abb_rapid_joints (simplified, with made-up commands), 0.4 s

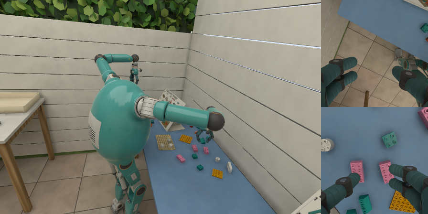R joints 71 78 -74 103 90 -73 -93, 440 -336 135, 1 2 -100, -70 72 1, 42, tips 0 -30 146, 12 29 147, -12 29 146. L joints 81 110 -66 109 -70 92 -70, 338 468 334, 0 0 -100, 0 -100 0, 50, tips 0 34 146, 12 -33 147, -12 -33 147. Torso joints 486. Base. Camera -466 -864 827, 60 68 -42, 78 -62 9
T_ROB_R: MoveAbsJ [71.4,77.6,-74.5,102.9,90.0,-73.4,-93.4], v10, fine, tool0;
T_ROB_R: g_MoveTo 41.6;
T_ROB_R: Set_thumb [0.0,-29.8,145.8];
T_ROB_R: Set_index [11.5,28.8,146.6];
T_ROB_R: Set_middle [-11.5,28.9,146.4];
T_ROB_L: MoveAbsJ [80.9,110.2,-65.6,109.0,-70.0,92.1,-70.0], v10, fine, tool0;
T_ROB_L: g_MoveTo 50.3;
T_ROB_L: Set_thumb [0.0,34.4,145.7];
T_ROB_L: Set_index [11.5,-32.9,146.8];
T_ROB_L: Set_middle [-11.5,-32.9,146.8];
Set_torso [485.6];
Set_base [0.0,0.0,0.0];

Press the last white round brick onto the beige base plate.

T_ROB_R: MoveAbsJ [68.8,75.1,-75.4,81.3,93.7,-71.4,-112.4], v300, fine, tool0;
T_ROB_R: Set_thumb [0.0,-29.8,145.9];
T_ROB_R: Set_index [11.5,28.6,146.5];
T_ROB_R: Set_middle [-11.5,28.9,146.3];
T_ROB_L: MoveAbsJ [80.7,109.8,-65.8,108.8,-70.2,92.0,-70.0], v10, fine, tool0;
T_ROB_L: g_MoveTo 50.7;
T_ROB_L: Set_thumb [0.0,33.8,146.1];
T_ROB_L: Set_index [11.5,-33.3,146.9];
T_ROB_L: Set_middle [-11.5,-33.3,146.9];
Set_torso [486.8];
